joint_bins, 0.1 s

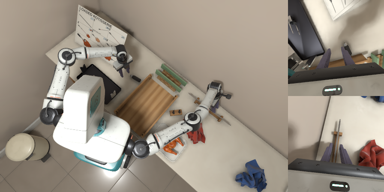R joints 94 47 -121 34 -95 80 99, 513 -672 78, -16 -46 -87, -95 32 0, 31. L joints 105 12 -113 73 -64 73 112, 521 37 106, -5 -10 -99, 86 -51 1, 45. Torso joints 391. Base. Camera -5 -193 1286, 33 3 -94, 34 -94 9

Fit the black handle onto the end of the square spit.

125 127 128 124 129 126 126 61 122 115 128 108 131 128 140 100 128 128 128 128
